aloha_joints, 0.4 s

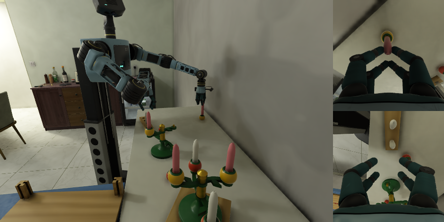R joints 53 15 -89 122 55 -101 71, 242 16 179, -1 -2 -100, 84 54 -2, 44, tips 18 -30 131, 19 30 131, -19 30 131, -19 -30 131. L joints 71 34 -87 53 -96 73 -88, 589 283 138, 1 -5 -100, -30 -95 4, 12, tips 19 12 131, 19 -16 130, -19 -5 131, -19 6 131. Torso joints 835. Base. Camera 584 -953 532, -20 92 -35, 98 20 -2
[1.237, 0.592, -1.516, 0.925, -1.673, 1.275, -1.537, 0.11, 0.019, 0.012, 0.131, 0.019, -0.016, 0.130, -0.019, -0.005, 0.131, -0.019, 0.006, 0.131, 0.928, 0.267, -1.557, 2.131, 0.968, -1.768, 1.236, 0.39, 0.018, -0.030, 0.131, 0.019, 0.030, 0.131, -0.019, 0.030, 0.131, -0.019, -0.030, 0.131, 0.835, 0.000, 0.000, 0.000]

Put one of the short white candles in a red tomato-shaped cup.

[1.237, 0.586, -1.515, 0.917, -1.672, 1.276, -1.531, 0.00, 0.019, 0.003, 0.127, 0.019, -0.002, 0.124, -0.019, 0.011, 0.122, -0.019, -0.010, 0.122, 0.834, 0.060, -1.652, 1.910, 0.841, -1.699, 1.332, 0.39, 0.018, -0.030, 0.131, 0.019, 0.030, 0.131, -0.019, 0.029, 0.131, -0.019, -0.030, 0.130, 0.835, 0.000, 0.000, 0.000]
